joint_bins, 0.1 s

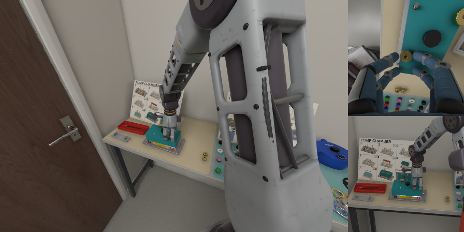R joints -4 22 116 0 41 31, 758 29 100, 0 0 -100, 89 -46 0, 26, tips 18 -21 147, 18 21 147, -18 22 146, -18 -21 147. Torso joints 410. Base. Head -18 33. Camera 296 162 541, 80 -26 -54, -31 -95 0

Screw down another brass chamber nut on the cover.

128 129 126 129 129 82 39 128 128 128 128 127 128 128 127 128 128 129 128 128 128 128 128 128 128
